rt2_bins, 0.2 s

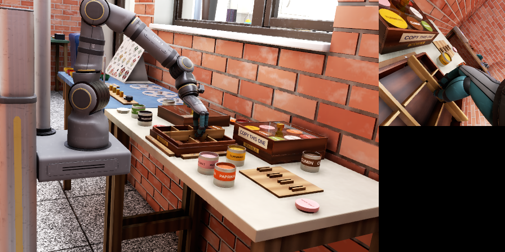R 345 -212 849, -1 -5 -100, 8 -100 5, 0, tips 14 33 104, 18 46 105, 3 45 105. Base. Camera -254 -1258 1175, 46 85 -25, 89 -45 9

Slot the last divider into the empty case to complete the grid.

0 128 129 125 127 126 128 255 128 128 128 128 128 128 128 128 128 128 128 128
